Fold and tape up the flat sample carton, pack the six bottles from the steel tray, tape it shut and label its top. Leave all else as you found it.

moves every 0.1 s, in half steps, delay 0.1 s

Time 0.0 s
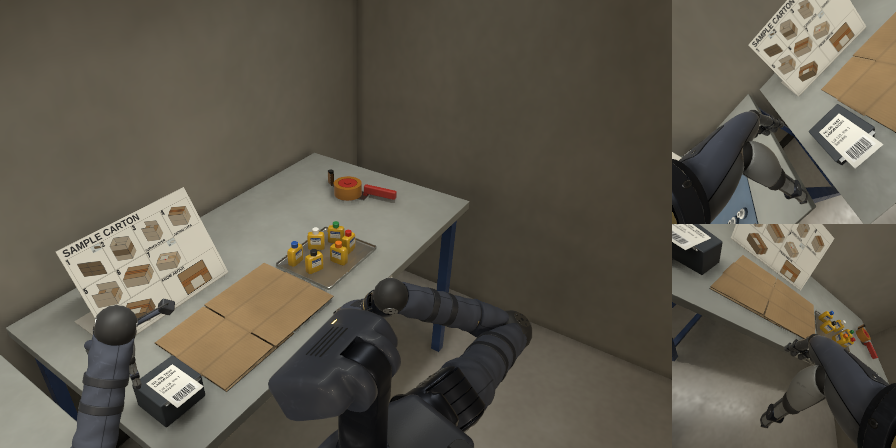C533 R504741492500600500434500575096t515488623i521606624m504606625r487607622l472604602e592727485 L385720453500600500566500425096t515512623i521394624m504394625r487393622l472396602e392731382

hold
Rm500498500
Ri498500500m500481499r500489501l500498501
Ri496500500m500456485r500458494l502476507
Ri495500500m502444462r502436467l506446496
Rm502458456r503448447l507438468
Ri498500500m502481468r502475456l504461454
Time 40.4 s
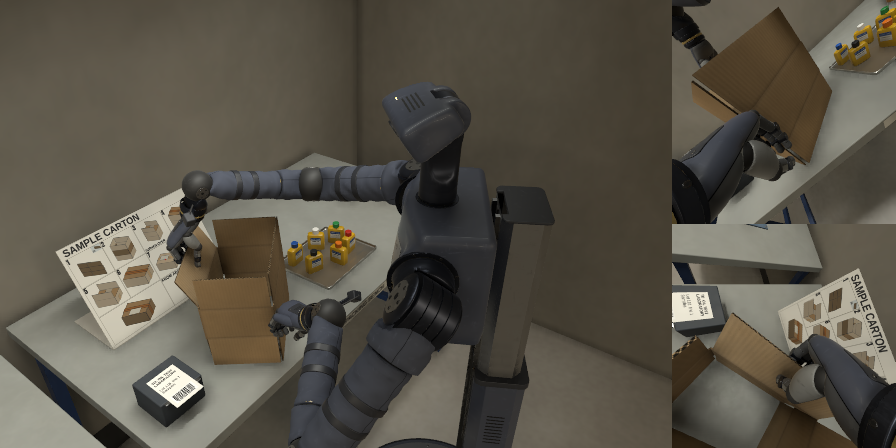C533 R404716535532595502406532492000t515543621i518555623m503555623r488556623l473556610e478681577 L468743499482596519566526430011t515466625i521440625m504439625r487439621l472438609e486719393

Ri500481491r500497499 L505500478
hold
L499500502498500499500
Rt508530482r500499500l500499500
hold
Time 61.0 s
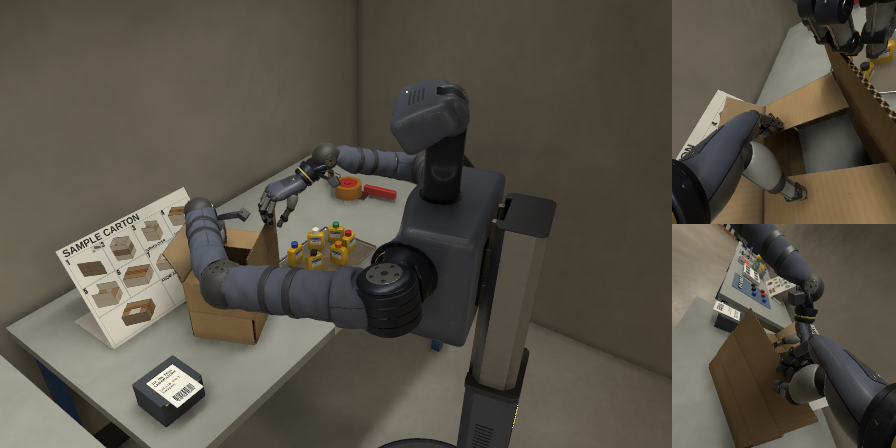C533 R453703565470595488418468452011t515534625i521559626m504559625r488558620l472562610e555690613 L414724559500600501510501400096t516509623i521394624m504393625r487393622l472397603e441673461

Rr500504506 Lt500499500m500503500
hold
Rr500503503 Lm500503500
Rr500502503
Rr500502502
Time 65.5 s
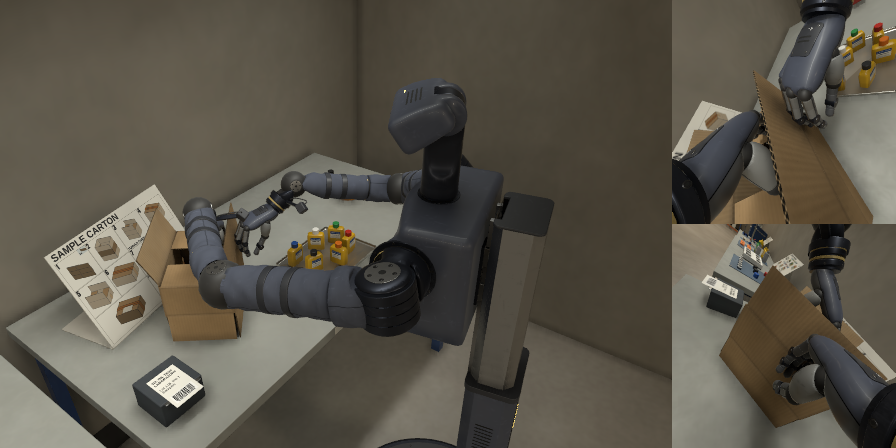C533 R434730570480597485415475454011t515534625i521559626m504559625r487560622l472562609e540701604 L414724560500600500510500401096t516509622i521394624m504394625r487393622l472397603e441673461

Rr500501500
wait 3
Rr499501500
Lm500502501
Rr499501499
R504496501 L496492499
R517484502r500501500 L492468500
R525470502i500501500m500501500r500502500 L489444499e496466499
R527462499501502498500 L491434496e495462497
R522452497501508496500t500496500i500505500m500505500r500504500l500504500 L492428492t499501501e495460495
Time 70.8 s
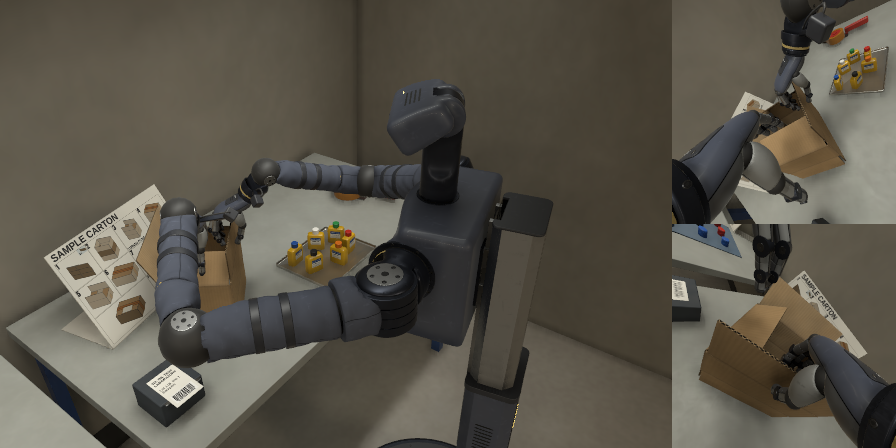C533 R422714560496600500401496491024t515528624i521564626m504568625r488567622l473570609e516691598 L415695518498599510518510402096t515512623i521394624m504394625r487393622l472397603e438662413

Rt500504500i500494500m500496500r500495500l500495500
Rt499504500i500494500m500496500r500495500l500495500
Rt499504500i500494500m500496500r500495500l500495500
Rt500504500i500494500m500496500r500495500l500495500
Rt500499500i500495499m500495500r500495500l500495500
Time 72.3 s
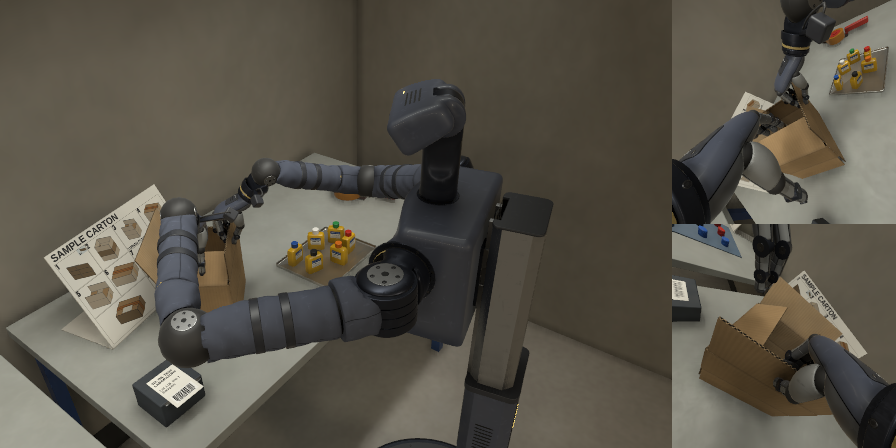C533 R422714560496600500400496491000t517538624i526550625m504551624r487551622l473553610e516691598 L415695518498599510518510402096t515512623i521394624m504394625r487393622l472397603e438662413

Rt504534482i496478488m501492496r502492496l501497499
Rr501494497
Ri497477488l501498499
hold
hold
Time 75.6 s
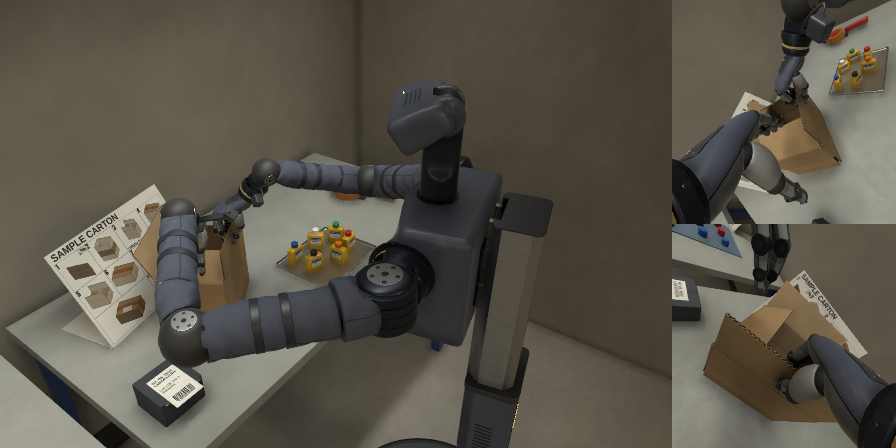C533 R422714560496600499401496491000t516538623i521551625m505550624r487549621l474549608e517691598 L415695518498599510518510402096t515512623i521394624m504394625r487393622l472397603e438662413

R517490487
R529488476e508494506
R539492467500502500500
R544496462
R546500462
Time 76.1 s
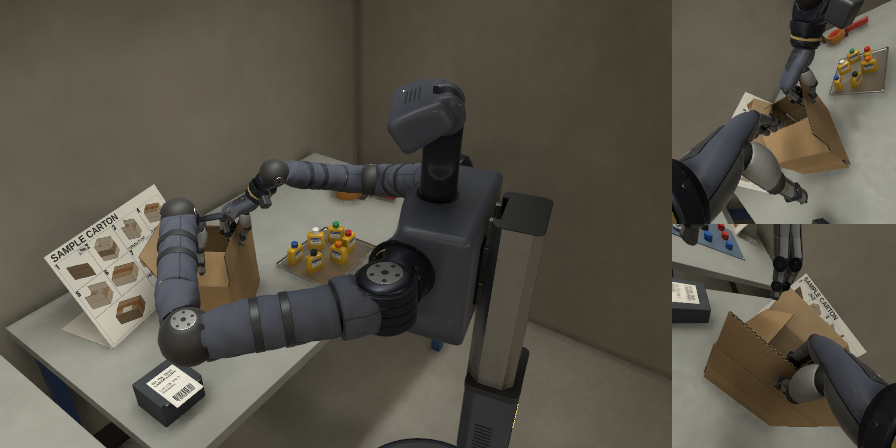C533 R429712555495600499400495492000t516538623i521551625m505550624r487547621l474549608e519691599 L415695518498599510518510402096t515512623i521394624m504394625r487393622l472397603e438661413

R546500462501502498500i498475486l499500500
R546500462
R548498461500502500500
R548498461
R541502467t500517493i499487494m500498499r501498499
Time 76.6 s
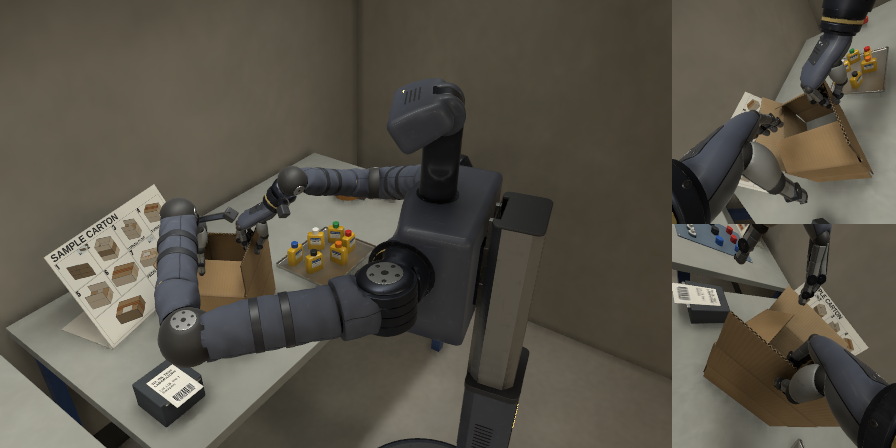C533 R441712544495600500400495494000t516538623i521551625m505550624r487547621l473549608e521693600 L415695518498599510518510402096t515512623i521394624m504394625r487393622l472397603e438661413

R527508477t499500500i500499500m500499500r500499500
R515510486t500499500i500502500m500502500r500502500l500502500
Rt500498500i500503500m500503500r500503500l500503500
Rt500498499i500505500m500504500r500505500l500504500
Rt500493500i500511500m500509501r499513501l499511500
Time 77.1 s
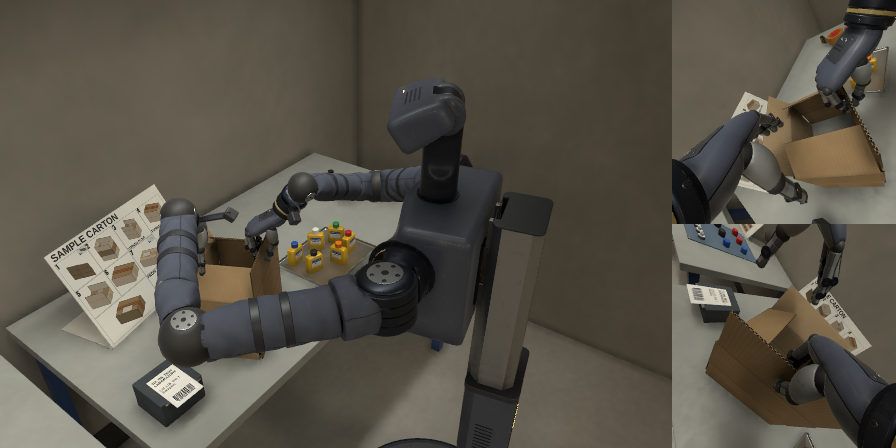C533 R447713540496600500400496494003t516535624i521554626m505552624r487550621l473551608e522696599 L415695518498599510518510402096t515512623i521394624m504394625r487393622l472397603e438661413

Rt500483500i500519500m500517501r499523501l499518501
Rt500477500i500518500m500521501r500524500l499524501
Rt499486501i500515500m499517501l500517501
Rt499495501r501508500l501512500
Rt500501500
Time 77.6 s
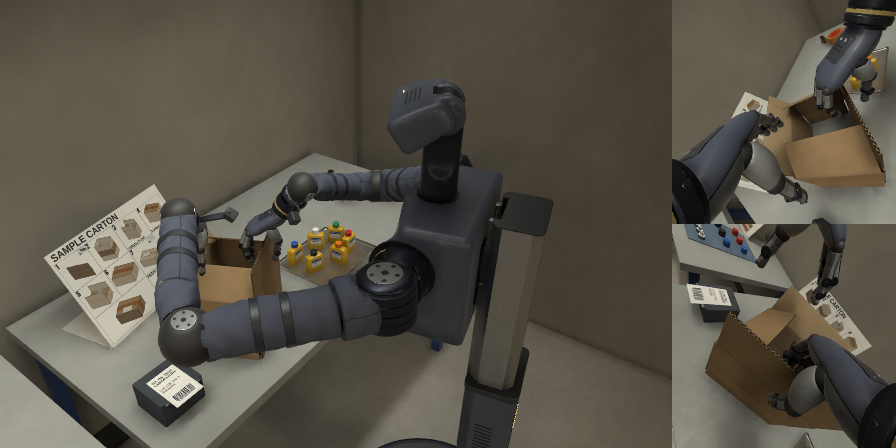C533 R446713540496600500400496494047t515514624i521576626m504575625r487576621l472576610e522695599 L415695518498599510518510402096t515512623i521394624m504394625r487393622l472397603e438661413

hold
Rm500501500
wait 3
R500498500
R500494500
R500472500
R500438500
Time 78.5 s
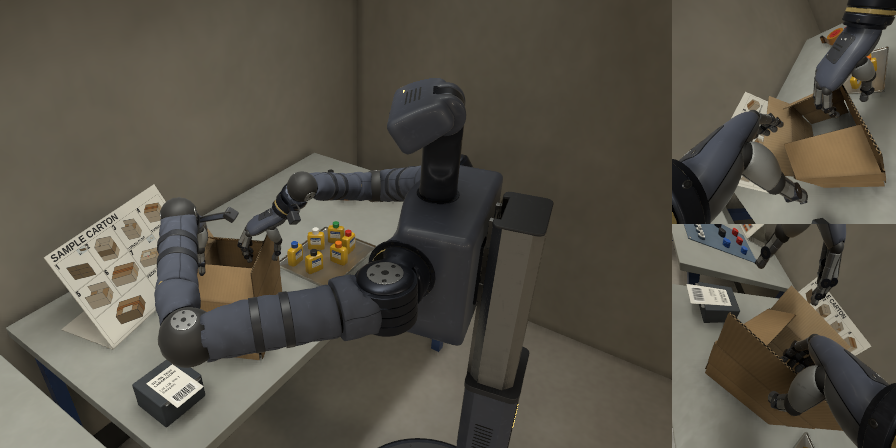C533 R446713540496600500400496494047t515516624i521578626m504578625r487578622l472580610e522695599 L415695518498599510518510402096t515512623i521394624m504394625r487393622l472397603e438661413

R499420502t500501501i500499500m500499500l500499500
R495422512499496502500e482456509
R487446528497486505500t500503500i500498500r500497500l500497500
R480474551494474508500t500513498i500493499m500496499
R474494568492468510500t500506500i500494500m500495500r500495500l500496500
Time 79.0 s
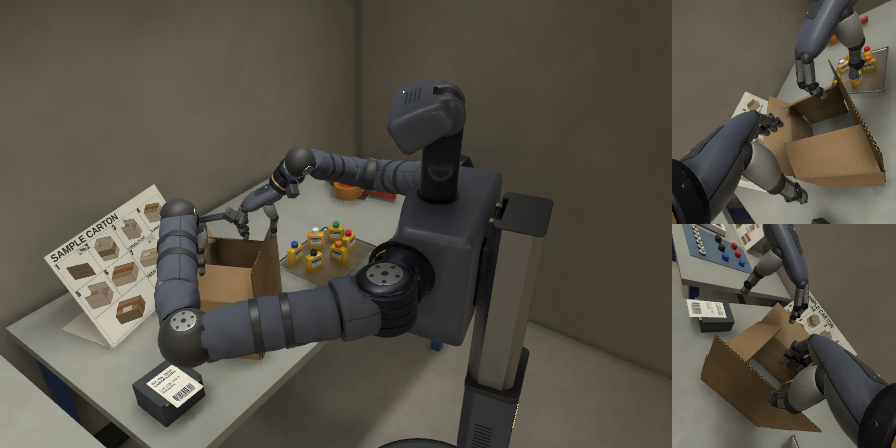C533 R445696543494600499401494489045t515517625i521577626m504577625r487578622l472579609e518687601 L415695518498599510518510402096t515512623i521394624m504394625r487393622l472397603e438661413

R472502575493464514500t499500500i500499500m500498500r500496500l500496500
R469504574493464514500t500507499i500495499m500497500r500494500l500494500
R469504572493464514500t500502500i500496500m500497500r500497500l500498500
R469504572493464514500t500503500i500495500m500495500r500494500l500495500
R469504574493464514500t500501500i500497500m500495500l500496500
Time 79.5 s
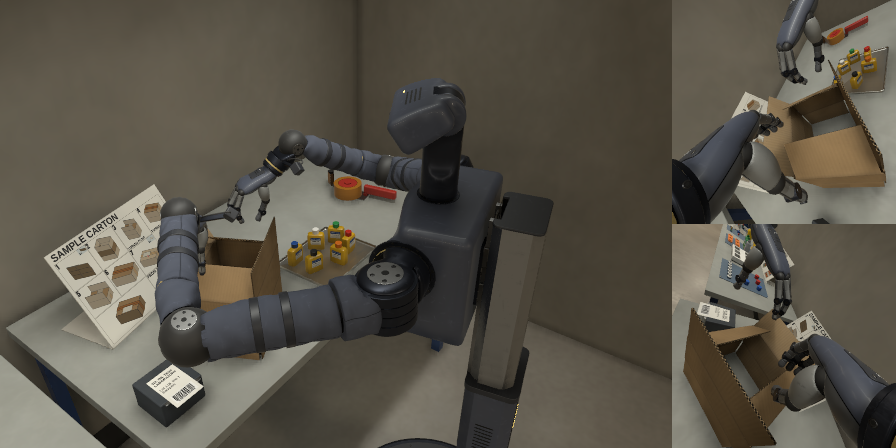C533 R437696561485598489411482459028t515527624i521569625m504572625r487570622l472572610e530688607 L415695518498599510518510402096t515512623i521394624m504394625r487393622l472397603e438661413

R469504574493464514500t500503500i500495500m500495500r500494500l500495500
R469504574493464514500m500495500l500495500
R469504572493464512500t500503500i500496500m500495500r500494500l500494500
R469504572493464512500t500503500i500495500m500495500l500495500
R475502556495472512500t500503500m500496500
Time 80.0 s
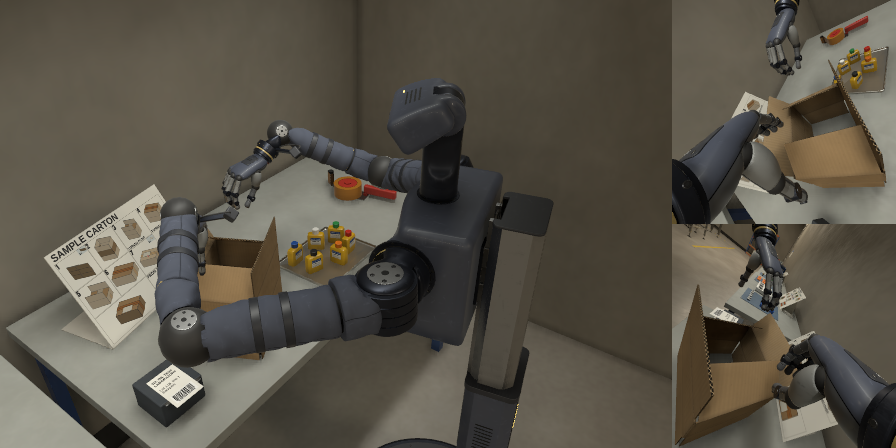C533 R428696580479595476432468434020t515529624i521563625m504564625r487563622l472565610e525688605 L415695518498599510518510402096t515512623i521394624m504394625r487393622l472397603e438661413

Rt500503500m500497500
R498500507t500503500
R502500500t500506499i500496499m500498499
Rt500502500i500500501m500499500
Rt500504499i500497499m500498500
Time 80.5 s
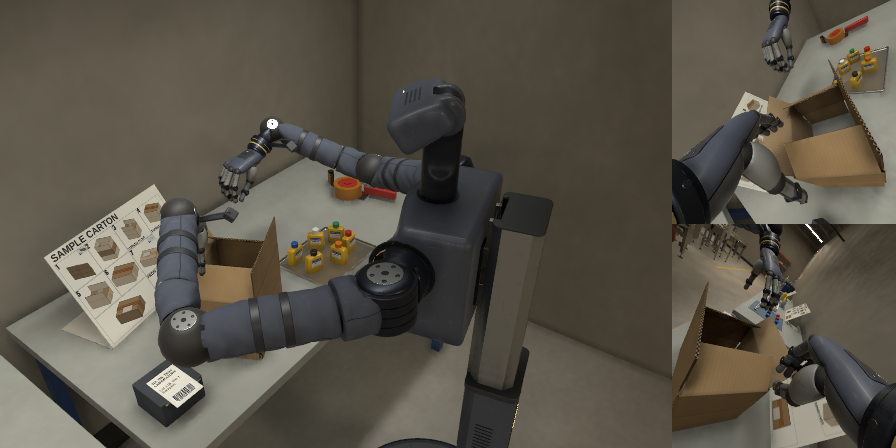C533 R425697587478593470442463427010t515534624i521559625m504559625r487560622l472562610e519685602 L415695518498599510518510402096t515512623i521394624m504394625r487393622l472397603e438661413

Rt500499501i500502501m500501501 L500500500
R502504493i500501500m500501500 L502502508500502500500t500498501i500502501m500502500r500502500l499500500
R509518469500504500500 L504510538500504500500
R515534447500508500500t500499500 L507522566500508500500t500495502i500505502m500505500r500504500l500502501
R518542440500510500500 L506530579500510500500t500496501
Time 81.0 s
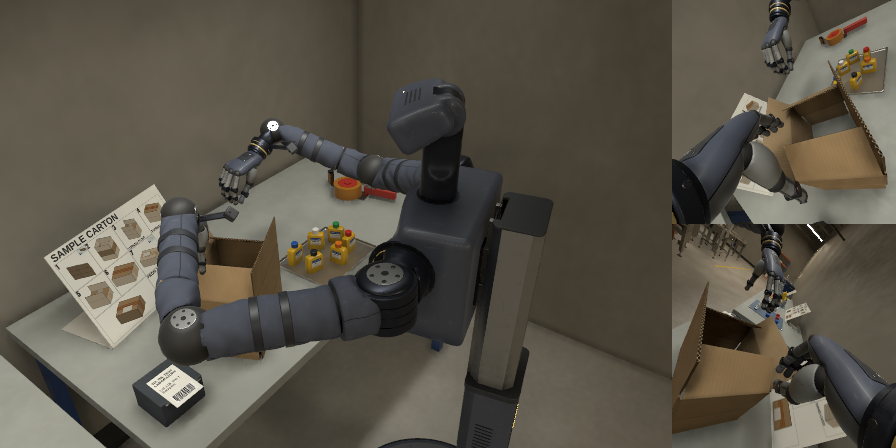C533 R426698584477593471441463428010t515535624i521559626m504559625r487560622l472562610e521687603 L415696521498599510517510402096t515511623i521395624m504395625r487395622l472398604e437662417

R515542445500508500500 L506534571500508502500t500501500i500499500m500499500r500499500l500497499
R509538463 L503538543500504502500
R503536481500502500500 L501544518t500504499i500496499m500495500r500496500l499495497e501518518
R499536482 L501546514e501516512
R499542473 L502550524498500499500e501514527
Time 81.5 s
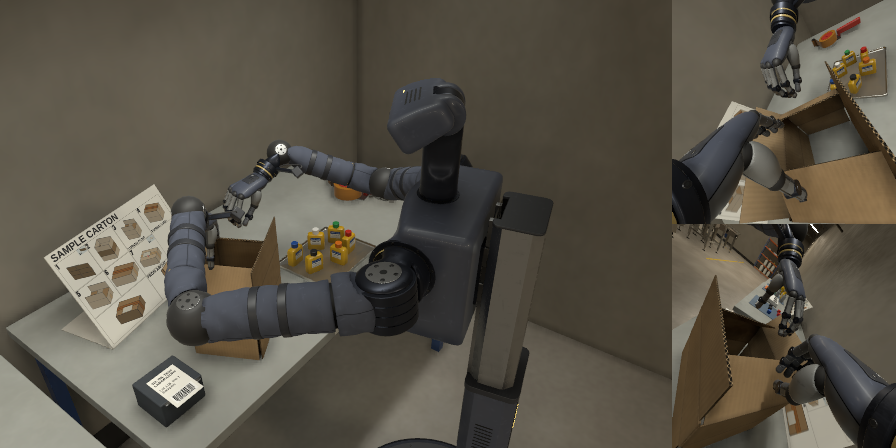C533 R429709573476593473437464431010t515534624i521559626m504560625r487560622l472562610e528696602 L417706536499600510511510401096t515511623i521395625m504395625r487395622l472397603e436667430

R498552469 L504556538494500500500l500500501
R497556474 L505560544492500500500
R500550485 L506568540489500499500
R501540496 L503566530487500499500
R500526500 L502542516l500498499
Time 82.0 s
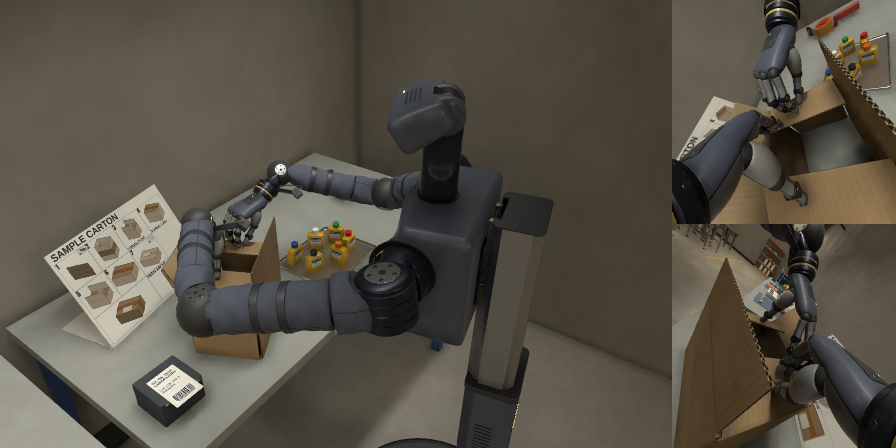C533 R428721567476593473437463432009t515535624i521559626m504560625r487560622l472562610e530702599 L417721545500600503511503401096t514515622i521395625m504393625r487393622l472397603e437672442

Rt500498501 Lt502495502
Lt502494502
Rt500497501 Lt502493503
R502492501t500497501e504492507
R513454509e511478520 Lt503493502
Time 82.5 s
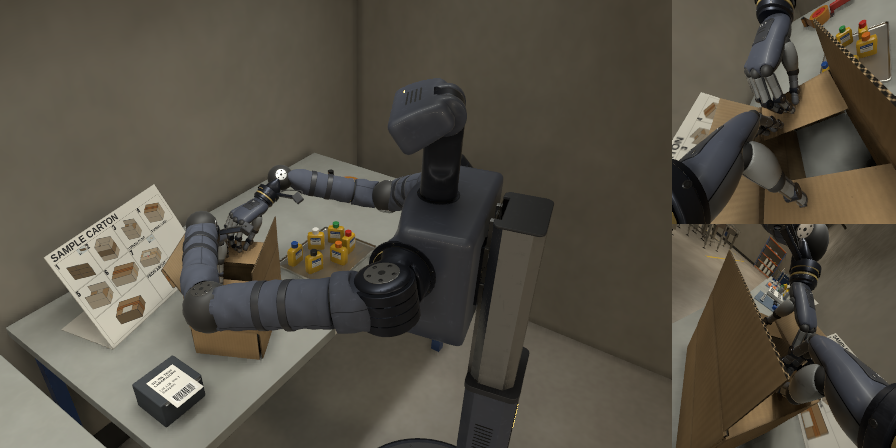C533 R428724567476593473437464431009t515536624i521559626m504560625r487560622l472562610e530704598 L418726546500600500511500401096t514515622i521395625m504393625r487393622l472395602e437673446

R526414512498504500500e518466531
R537394499500510500500t500501500 L500502500t502494502
R545398482500514500500 Lm499500500
R557420471501518498500
R572446465503518495500 Lt501496501
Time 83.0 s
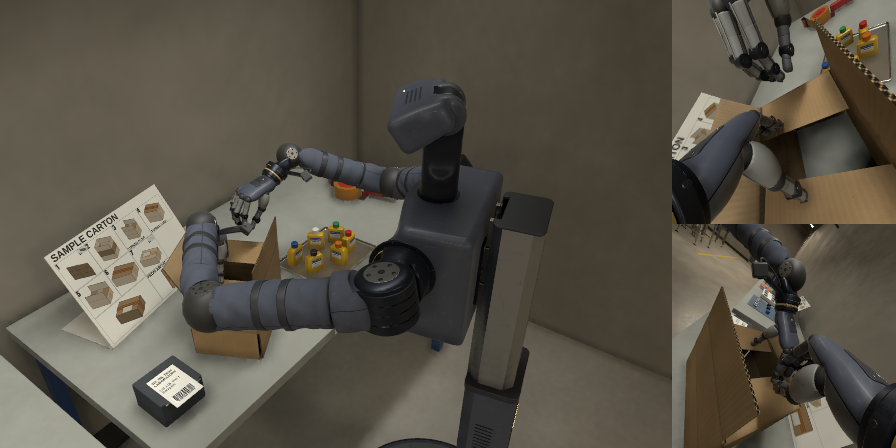C533 R436704566474593475433464436011t515534625i521559626m504560625r487560622l472562610e536696606 L418726547500600500511500401096t516511623i521395625m504394625r487393622l472395602e437673446

R586468458504518493500 Lt501497501
R595486453506518490500
R593500454506518490500
R579516461504516493500 Lt501498501
R542552477
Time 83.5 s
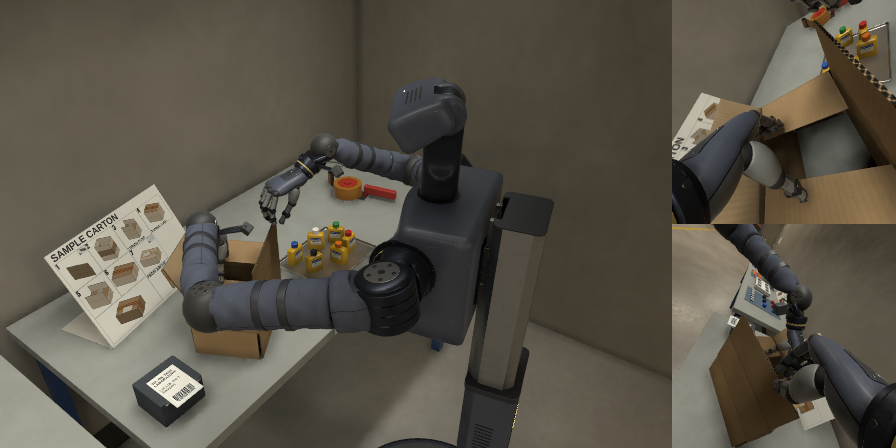C533 R459696555476596484420471447010t515534625i521559626m504560625r487560622l472562610e551690613 L418726547500600500511500401096t515511624i521395625m504394625r487393622l472395602e437673446

R502578493
R472564503500500498500
R456534505 Lt501499501m500500501
R448512505
R446506506
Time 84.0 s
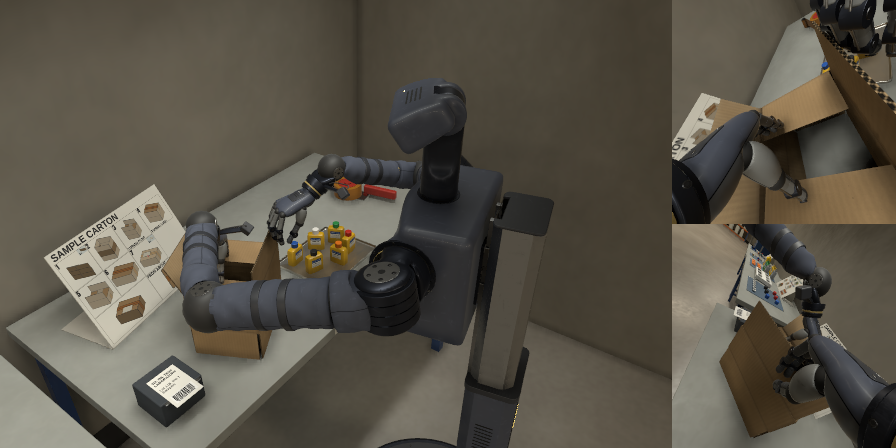C533 R459709553477596486418473450010t515534625i521559626m504560625r487560622l472562610e554695611 L418726547500600500511500401096t515511623i521395625m504394625r487393622l472395602e437673445

R446502507r500501500 Lt501500500m501499500
R454500505l500501500
R472500503r500503500
Lt502501500m502501500
Rr500505501l499502500 Lt502501500
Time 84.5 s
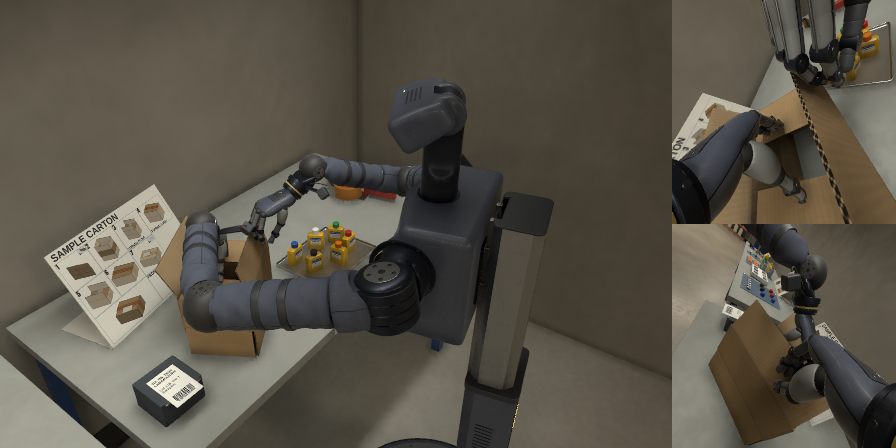C533 R448710555477596486418473450010t515534625i521559626m504560625r488557621l473561609e545697608 L418726547499600500511501401096t514511623i521395625m503392625r487393622l472395602e437673445

Lt503501500
R502500500500498500500r499505502 Lm501502500
R516494498500492500500r499505502
R527486499500488498500 Lt503500500
R526470504500490498500r499504501 Lt503500500
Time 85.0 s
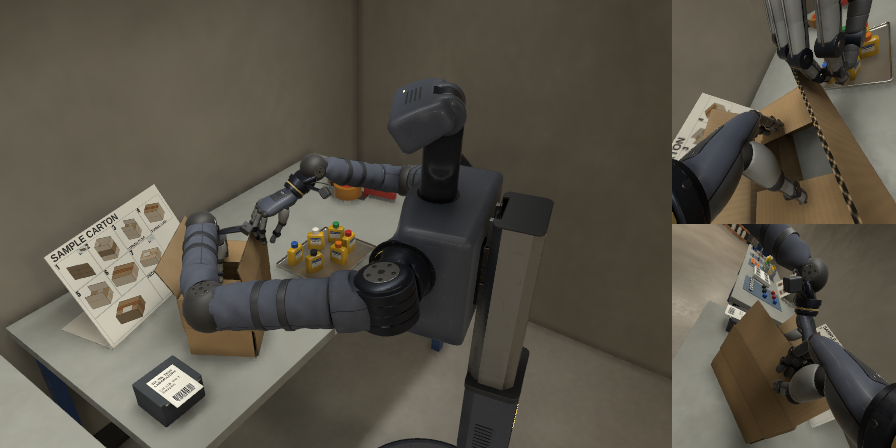C533 R450709554477596485419473447010t515534625i521559626m504560625r488560622l472563609e546697609 L418726547500600500511501401096t515512623i521395625m505393625r487393622l472395602e437673446

R515456509500494500500l500499500
R494456510 Lm500502501
R477468508r501498500 Lm499502501
R462488505r501497499
R455504503 Lt500499501
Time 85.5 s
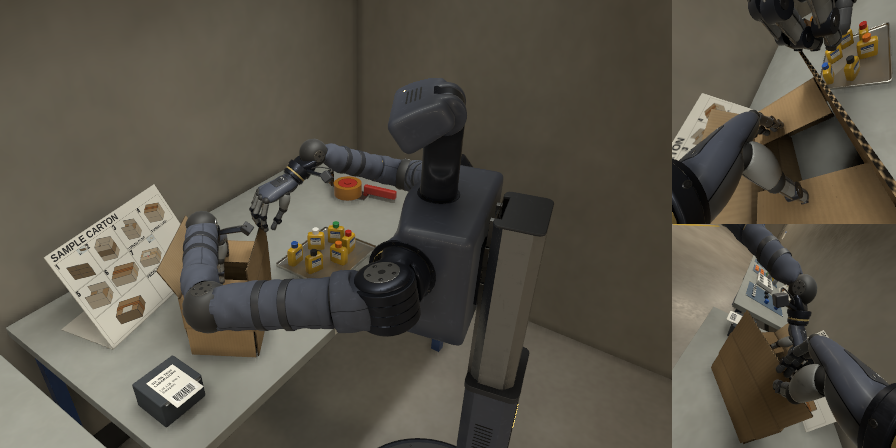C533 R449700556478596484421473444010t515534625i521559626m504560625r487562622l472562609e544693610 L418726547500600501511501401096t517513623i521395625m505394625r487393622l472395602e437673445

R457514503 Lm498502501
R463518501
R466518503 Lt499499500
R466516503 Lm499501500
R466518503
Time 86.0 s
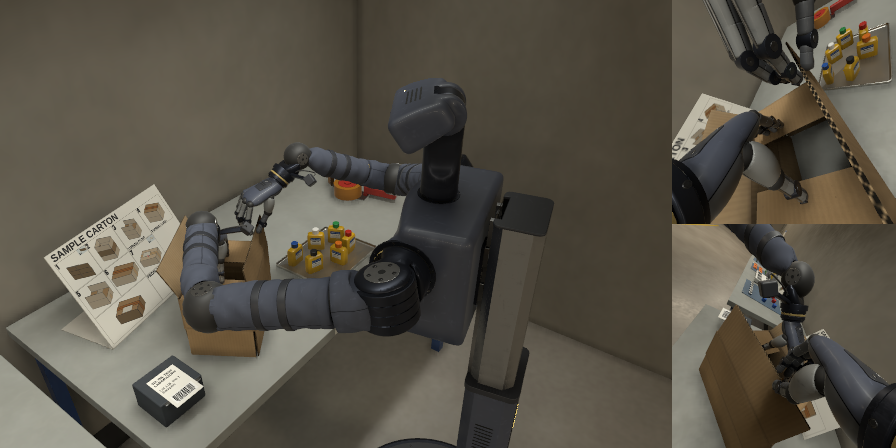C533 R439703557479596484421473444011t516534625i521559626m504560625r488560621l472562609e536694607 L418726547500600501511501401096t515512623i521395625m503394626r487393622l472395602e437673445

R467524500t499501499 Lt502500500
R471532501t498501499
R478534502 Lt502500500m501501500
R488522501t497502499
R494510500t497503499
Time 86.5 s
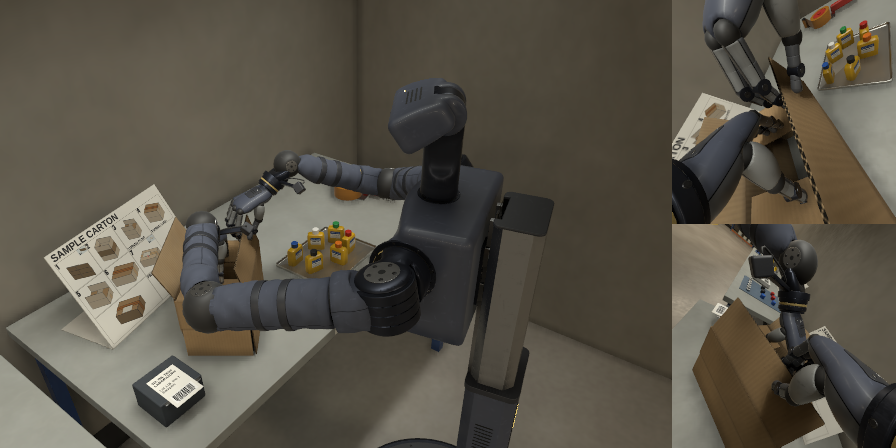C533 R433709557479596484421473444013t516532624i521560626m504560625r488560621l472562609e531696604 L418726547499600500511501401096t515512623i521395625m503395625r487393622l472395602e437673445

Lt501499500m501500500
Rt497504499 Lt502499500
Lt502498500m502500500
Lm502500500
R500506500t497505499 Lt502497501
R508510498 Lt502496501m501500500
R514518497i500499499 Lt502495501
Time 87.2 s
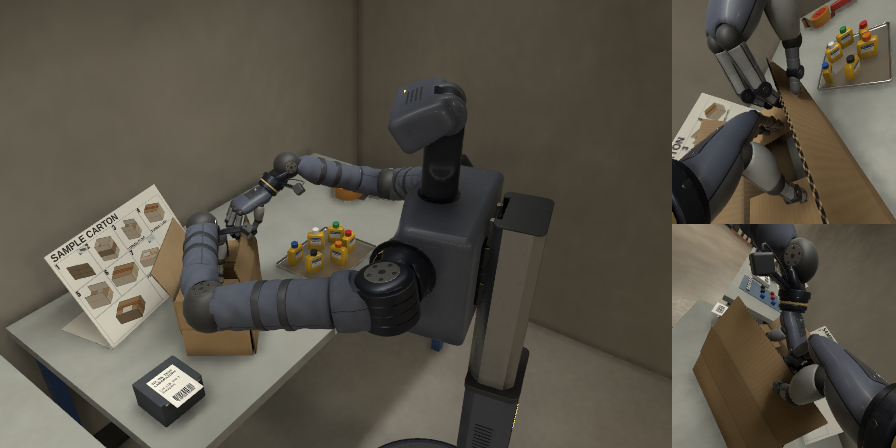C533 R433709557478596484421473445012t515533624i521560626m504560625r488560621l472562609e531697603 L418726547500600500511500401096t515511622i521395625m505394625r487393622l472395602e437673445

R514528499t498504500 Lt502495501m500499500
R510534499 Lt502495501
R511532501
R516524500 Lt501498501
R523516502 Lt501498500
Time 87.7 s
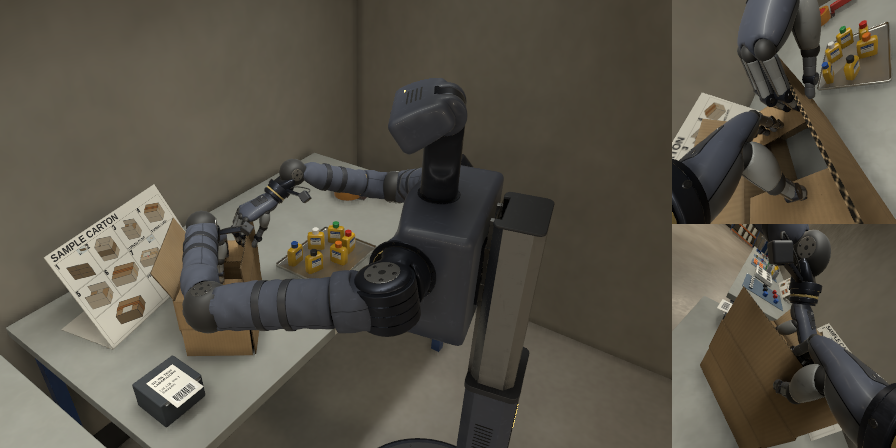C533 R437715557478596484421473445010t514535625i521560625m504560625r488560621l472562609e535699604 L418726546500600500511500401096t516509623i521395625m505394625r487393622l472395602e437673446

R528508503i500499500
R530502503t500501500 Lt499498500m499500501
R532502502t501499500 Lm498500501
R533502500t502497500i500495499
R531502500 Lt498499500
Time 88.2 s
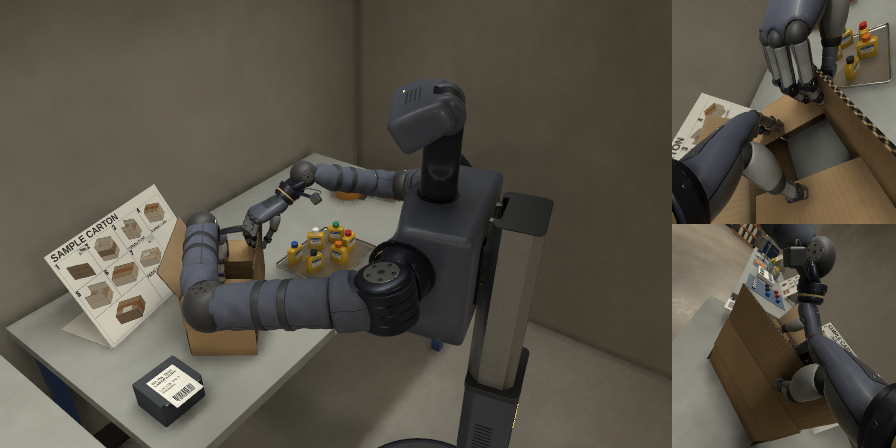C533 R444716558478596484421473445010t514537624i521563626m504560625r488560621l472562609e542700606 L418726547500600500511500401096t518508623i521395625m505393626r487393622l472395602e437673446

Ri500493499 Lt498499500m499501500
R506502500 Lt497499500
Ri499491498 Lm499502500
hold
Ri500491497
Ri500491497
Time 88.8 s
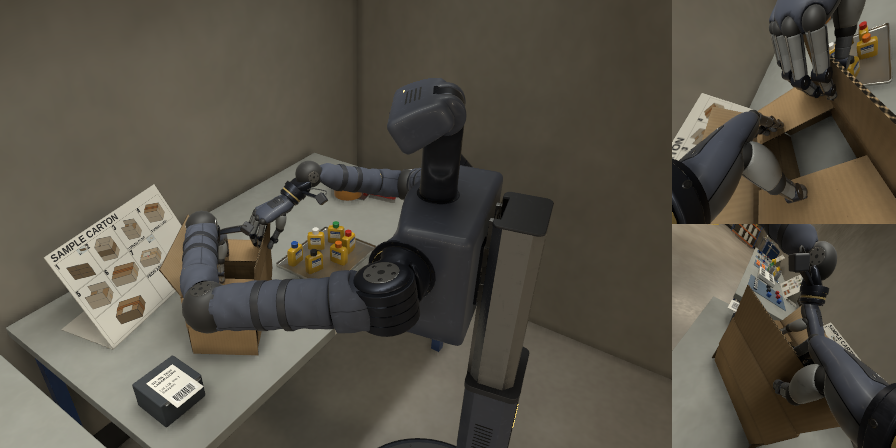C533 R447716557478596484421473445011t515534624i521562626m504560625r488560621l472562609e546699607 L418726547500600500511500401096t517508623i521395625m504393625r487393622l472395602e437673446

R500500502t500495500i500496497m500504500r500504500l500504500 Lt497499500
R490494502i500499497m500505500r500505500l500505500
R480482503t500495500i500501498
R484456500i500502499
R492434500i500504501l500501500
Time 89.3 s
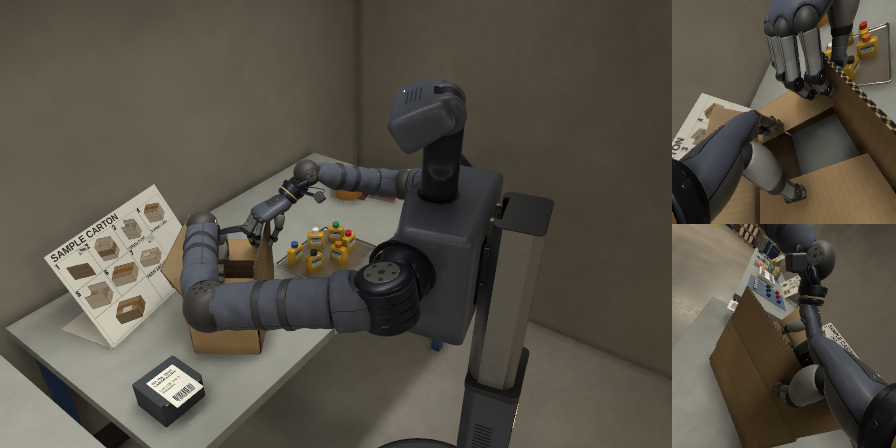C533 R445715558478596484421473445017t515530624i521559623m504564625r488565621l472566609e544699607 L418726547500600500511500401096t515508623i521395625m503394625r487393622l472395602e437673446

R496424501i500504502
R499428502499502502500t500501500m500499500r500499500l500499500 Lm501501500
R498450507495506512500t500505499i500503501r500495500l500496500e507484511
R499474511491512521500t501511498i500499500m500498500r500498500l500498500 Lt500499501
R501490510488514526500t501516495i500495498m500496498 Lm501502501
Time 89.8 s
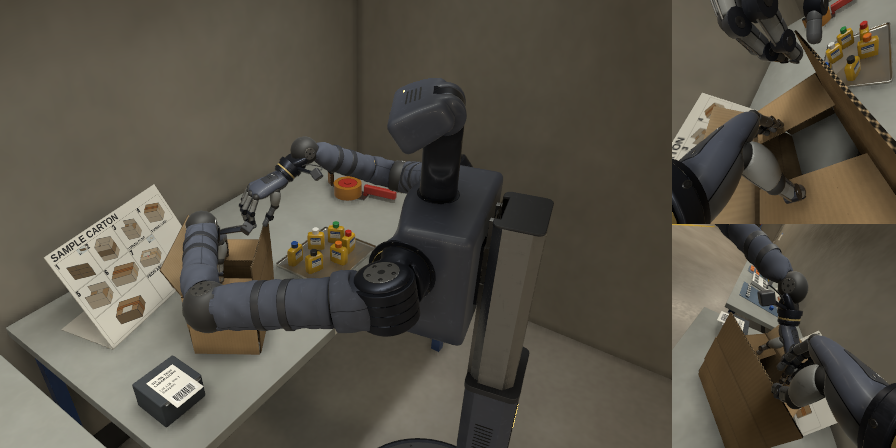C533 R443698558474595483421469446020t515529624i521564625m504564625r488564621l472566609e540693609 L418726547500600500511500401096t515507623i521395625m503393625r487393622l472395602e437673446

R501494512489516530500t500500501i500498500m500498500r500499500l500499500
R499496513487516532500t500498501r500499500l500499500 Lm502501501
R499496511487516532500t500502500i500498500m500499500r500498500l500498500
R497496511487516530500t500497500i500501500m500501500
R497498511487516530500t500505499i500497500m500498500r500498500l500498500
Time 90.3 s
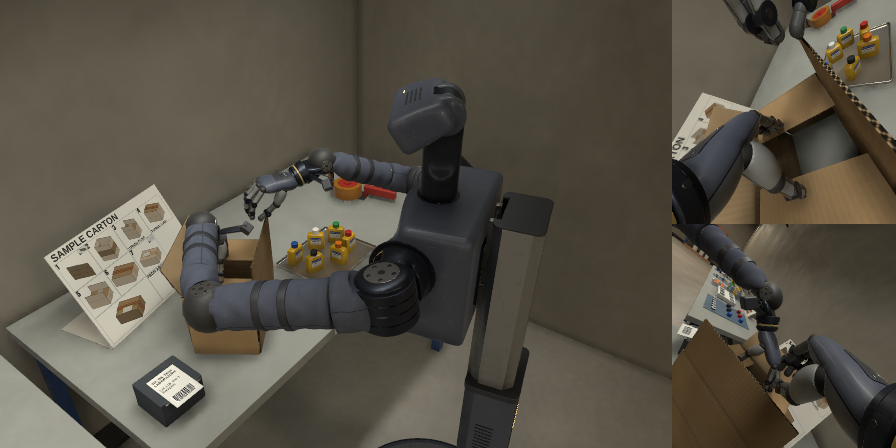C533 R442695561448583479426444462010t516537623i521562625m504561625r488562621l473564609e553699609 L418726547500600500511500401096t515507624i521395625m504394626r487393622l472395602e437673446

R497498511487516530500t499496502i500500501 Lt500501499
R499498511489516530500t500501500i500499500m500499500r500498500l500498500
R497498511489516530500t501512496i500493498m500496499
R497498511487516530500t500499500i500499500m500501500r500498500l500498500 Lm500501500
R497498511487516530500t500505498i500497499m500498499
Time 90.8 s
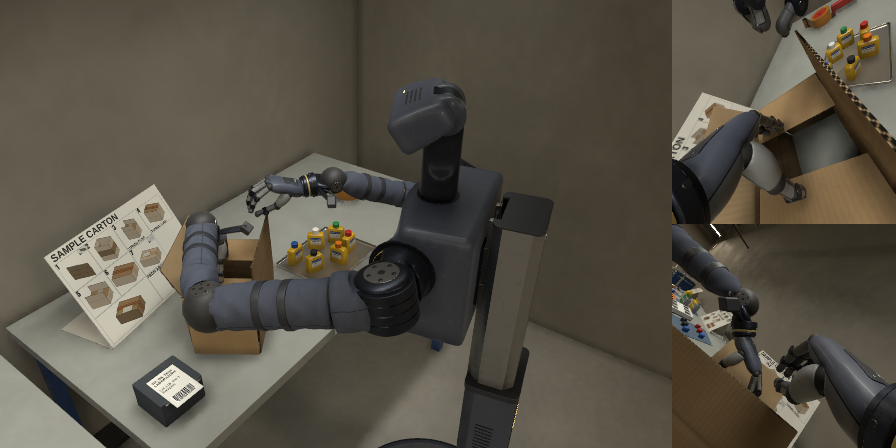C533 R441693564424562480441422480005t516539623i521559625m504559625r488559621l473561609e562710602 L418726547500600500511500401096t515507623i521395625m504394626r487393622l472395602e437673445

R496500509489516530500t499493503i500501501m500499501
R498500507494510518500t500502500i500498500m500499500 Lt501500500m500501500
R499502502498504507500t501512496i499494498m500497499
Rt500497501i500500501m500499500
Rt500501500i500499500m500499500
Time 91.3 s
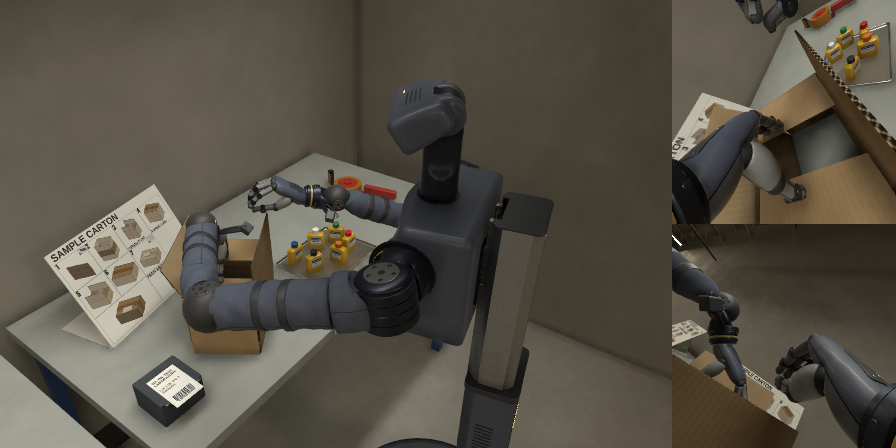C533 R440692567412544484456410492000t516543622i521556624m504557624r488558621l473560609e565722590 L418726547500600500511500401096t515507623i521395625m504394625r487393622l472395602e437673446

Rt501507497i500495498m500498499
Rt500495502i500501501m500500501
Ri500502501m500501501
R498500499
hold
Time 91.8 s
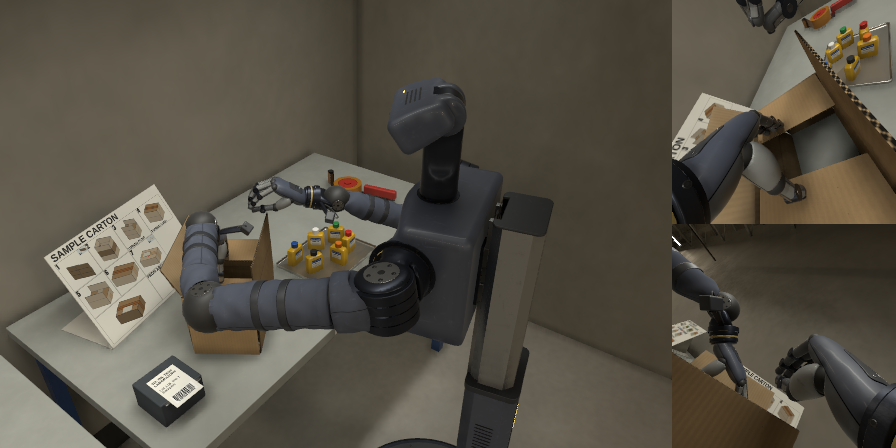C533 R440692567412544484456410492001t515540624i521556625m504556625r488558621l473560609e565722590 L418726547500600500511500401096t515508623i521395625m504394625r487393622l472395602e437673446

Rt500499500
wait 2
Lm500501500
hold
R500506500
R499520502
R493530506
